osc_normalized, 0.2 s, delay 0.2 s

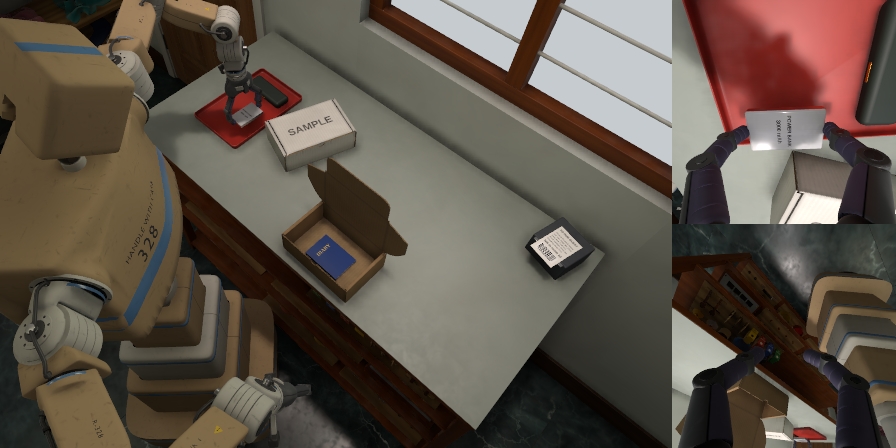R 343 -285 148, 14 31 -94, -99 0 -15, 45, tips 0 -31 146, 0 31 146. L 207 575 63, 4 -4 -100, 73 68 0, 84, tips 0 53 146, 0 -47 147. Base. Camera 414 -541 1227, 4 52 -85, 100 -4 2

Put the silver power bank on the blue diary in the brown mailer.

[0.000, 0.000, 0.000, 0.000, 0.000, 0.000, 0.28, 0.000, 0.000, 0.000, 0.000, 0.000, 0.000, 0.091, -0.151, 0.055, 0.008, 0.018, 0.202, -0.09, 0.000, 0.000, 0.000, 0.000, 0.000, 0.000, 0.000, 0.000, 0.000]
